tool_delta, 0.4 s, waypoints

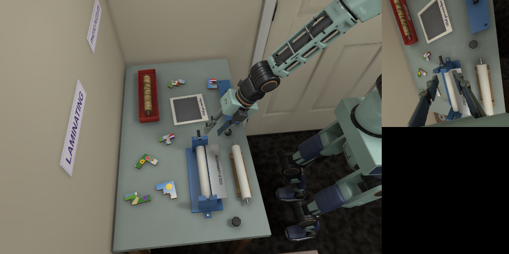R 67 771 534, -44 90 0, 89 44 11, 44. Base. Camera 925, -2 82 58, 100 2 0

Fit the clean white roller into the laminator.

R408602485488496502500 B500500500
